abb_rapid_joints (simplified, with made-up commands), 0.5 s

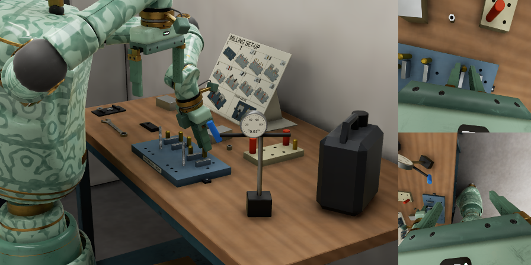R joints 148 67 -100 113 -119 147 -152, 397 -334 333, -1 0 -100, -61 -79 0, 110. L joints 104 11 -102 105 107 -108 -19, 480 24 56, 26 15 -95, 52 -86 1, 21. Torso joints 225. Base. Camera 525 -1628 716, -3 93 -35, 100 3 -1
T_ROB_R: MoveAbsJ [148.4,67.0,-99.7,112.5,-119.5,147.2,-152.1], v10, fine, tool0;
T_ROB_R: g_MoveTo 110.0;
T_ROB_L: MoveAbsJ [103.7,11.4,-101.9,104.9,107.0,-107.6,-19.1], v10, fine, tool0;
T_ROB_L: g_MoveTo 21.2;
Set_torso [224.7];
Set_base [0.0,0.0,0.0];

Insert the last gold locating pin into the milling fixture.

T_ROB_R: MoveAbsJ [148.4,67.1,-99.7,112.5,-119.5,147.2,-152.1], v10, fine, tool0;
T_ROB_L: MoveAbsJ [105.4,13.8,-96.8,92.6,109.0,-109.0,-35.5], v200, fine, tool0;
T_ROB_L: g_MoveTo 27.2;
Set_base [0.0,0.1,0.0];
